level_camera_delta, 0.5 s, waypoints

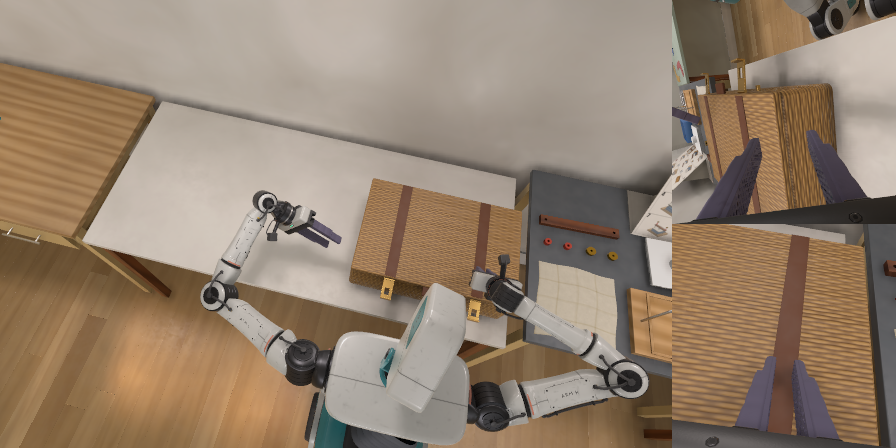R 496 1209 430, 14 82 55, 97 0 -24, 20. L 19 1211 530, 76 61 -21, -60 79 12, 54. Base. Camera 1412, 3 90 44, 100 -3 0

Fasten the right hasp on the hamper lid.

R500499499500500500500 L500500500500500500500 B387500500
